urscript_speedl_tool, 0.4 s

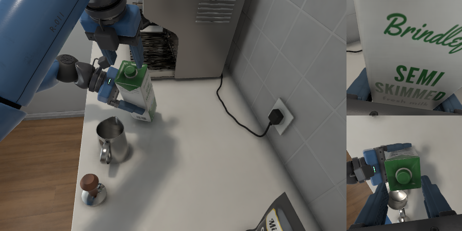R -78 276 415, 13 94 32, 98 -8 -18, 52. L -44 447 471, 94 33 -8, -20 34 -92, 71. Camera 565, 7 73 68, 100 -10 0

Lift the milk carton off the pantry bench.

speedl(in_tool([0.001, -0.001, 0.037, 0.00, 0.00, 0.00]), a=5) # right
rq_move(113) # right
speedl(in_tool([0.000, 0.000, 0.000, 0.00, 0.00, 0.00]), a=5) # left
rq_move(74) # left
